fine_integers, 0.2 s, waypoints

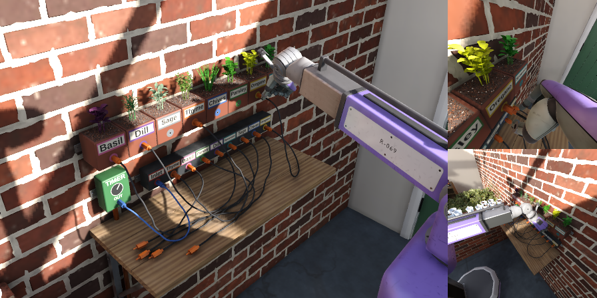R 762 -246 275, 53 12 -84, 8 -99 -9, 7, tips 15 29 122, 15 66 123, 6 36 86, -8 31 76, -18 32 67. Base. Camera -27 817 878, 58 -62 -53, -73 -68 0
76246,-24602,27525,-29138,-780,-8463,745,1516,2874,12213,1522,6619,12273,610,3618,8645,-839,3101,7624,-1791,3225,6713,0,0,0

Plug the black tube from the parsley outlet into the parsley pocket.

74306,-23468,30808,-29394,-1408,-8168,652,1528,2887,12226,1522,6598,12320,610,3626,8605,-841,3148,7723,-1790,3197,7059,4,1,1
